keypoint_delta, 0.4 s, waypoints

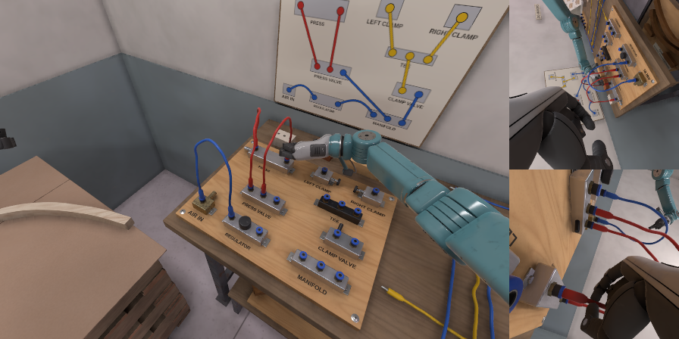R 98 480 564, -49 41 77, -87 -15 -47, 0, tips 18 39 106, 20 57 107, 6 44 65. L -414 250 303, -1 64 77, -100 0 -2, 10, tips 18 -29 107, 18 -65 108, 6 -44 74. Base. Head -13 46. Camera 583, 0 72 70, 100 0 0

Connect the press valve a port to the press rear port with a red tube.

R500499500510502505491499495t500489501i497508501m500500509 L500500500496500500505500500t500501500i500500500m500500500 B500500500
